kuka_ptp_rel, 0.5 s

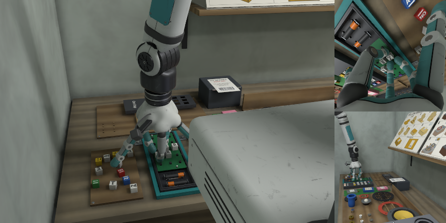R joints -25 40 120 -12 15 41, 476 182 856, 10 -1 -100, 99 -8 10, 21, tips 0 -18 147, 108 -35 133, 11 15 147, -10 15 147, -107 -34 134. Torso joints 762. Base. Camera -133 320 1289, 86 -23 -46, -25 -97 0

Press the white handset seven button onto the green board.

PTP_REL {A1 0.03, A2 -1.39, A3 0.38, A4 0.68, A5 0.98, A6 -0.74}
GRIP(20.4)
SET_thumb({thumb_x 0.0, thumb_y 0.0, thumb_z -1.0})
SET_index({index_x 1.2, index_y 0.0, index_z -1.2})
SET_little({little_x -2.2, little_y -1.0, little_z -2.0})
